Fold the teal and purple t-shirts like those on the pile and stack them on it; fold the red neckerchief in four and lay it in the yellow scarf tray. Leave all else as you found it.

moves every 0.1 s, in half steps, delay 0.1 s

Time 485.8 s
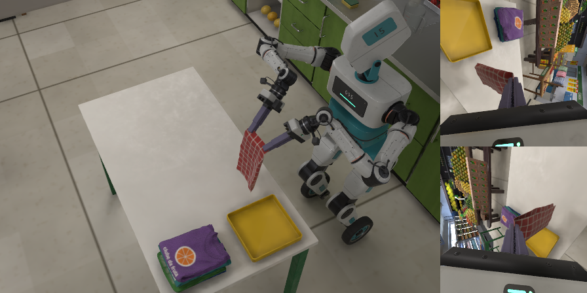C550 R531851567445560442555579528003e553830677 L544851543420560489445421471003e648852513

hold
hold
hold
hold
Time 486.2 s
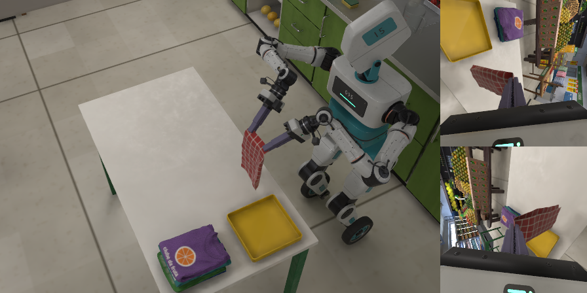C550 R531851567445560442555579528003e553830677 L544851543420559489445421471003e648852513

hold
hold
hold
hold
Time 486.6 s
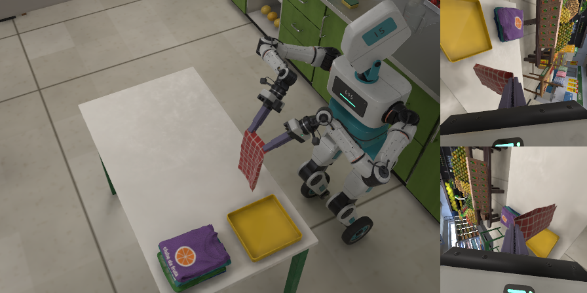C550 R531851567445560442555579528003e553830677 L544851543420560489445421471003e648852513

hold
hold
hold
hold
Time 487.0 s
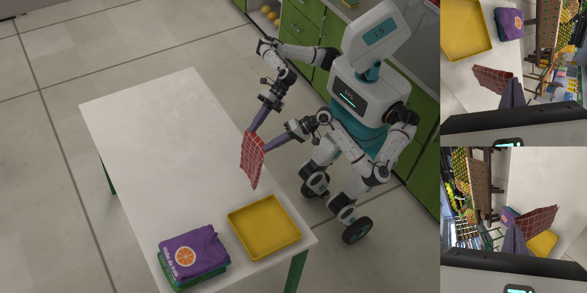C550 R531851567445560442555579528003e553830677 L544851543420560489445421471003e648852513

hold
B501500502
B504500512
B510500529
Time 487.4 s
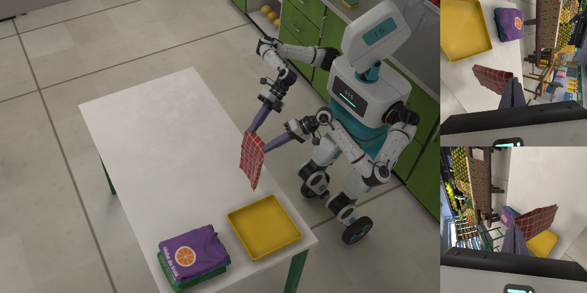C550 R531851566445559441555579528003e553830677 L544851543420559488445421471003e648852513

R501500496 L501502496 B515501546
L501502494 B518501555
R501500496 B517501553
B514500543
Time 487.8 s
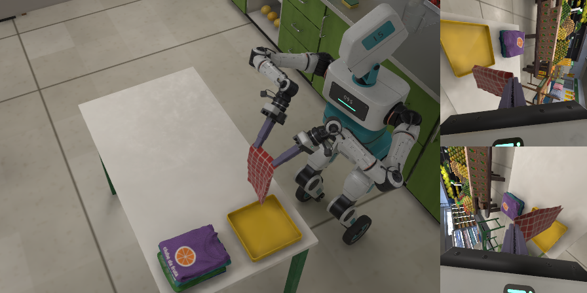C550 R537851542454560434550578536003e544830658 L553851521423559477450421464003e659852508

B509500527
R499500504
R499500506500500500500 L497498504
R499498504
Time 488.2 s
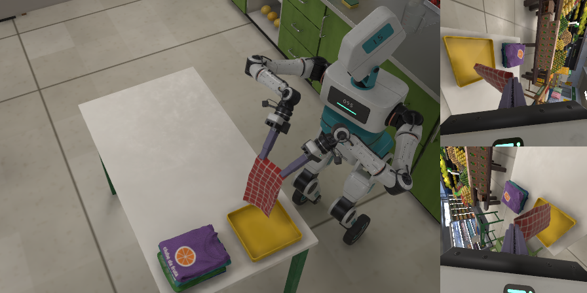C550 R541852532458560432548579539003e539830644 L558851512425560472452421460003e667852504

hold
L500502498
hold
hold
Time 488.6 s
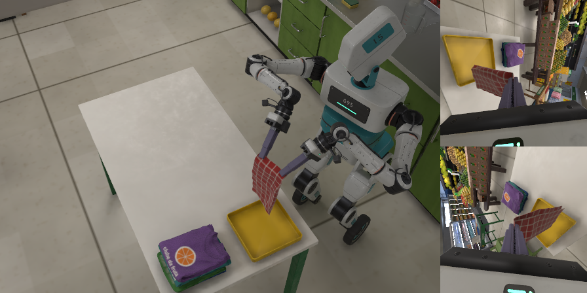C550 R540851532458560432548579539003e539830645 L558851512425560472452421461003e666852505

hold
hold
hold
hold
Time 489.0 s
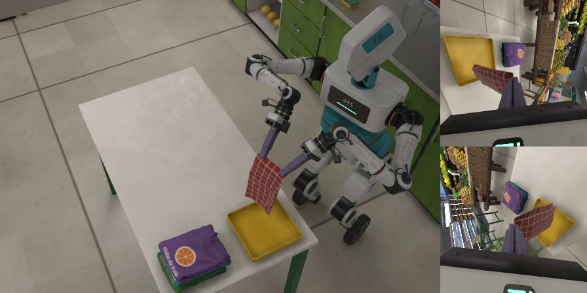C550 R540851532458560432548579539003e539830645 L558851512425560472452421461003e666852505

hold
hold
hold
hold
